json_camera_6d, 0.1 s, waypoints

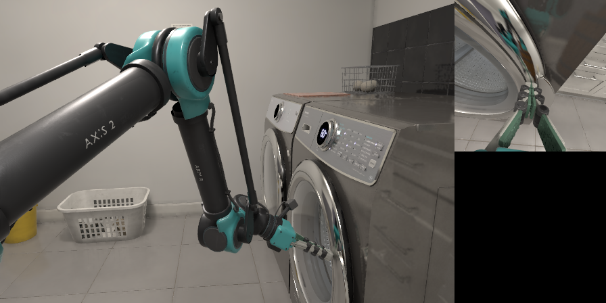R 260 272 854, 89 44 11, 1 22 -98, 0. Camera 1073, -3 -97 -22
{"arm": {"position": [0.260, 0.272, 0.854], "rotation": [0.458, -0.868, -0.192, 0.012, 0.222, -0.975], "gripper": 0.000}}

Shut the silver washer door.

{"arm": {"position": [0.261, 0.272, 0.854], "rotation": [0.447, -0.874, -0.193, 0.011, 0.222, -0.975], "gripper": 0.000}}
